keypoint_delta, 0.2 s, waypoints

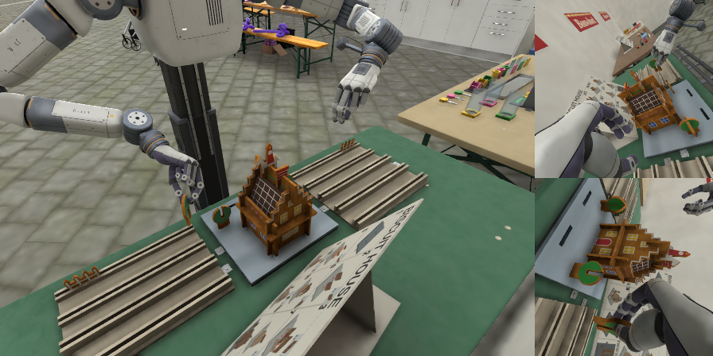R -216 465 504, 11 64 -76, 99 0 14, 2, tips 15 37 124, 23 54 126, 7 54 125, -10 42 56, -22 42 51. L 189 345 681, -14 97 -18, 60 23 76, 31, tips 15 -24 124, 24 -70 125, 7 -70 125, -10 -40 66, -21 -39 60. Base. Camera 618, -2 63 78, 100 4 0

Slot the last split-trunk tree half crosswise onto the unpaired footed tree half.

R504493517540500506529500511t502516494i498491497m499493497r500500501l500500500 L500500500503501503497499496t500500500i500499500r500500499l499500500 B500500500
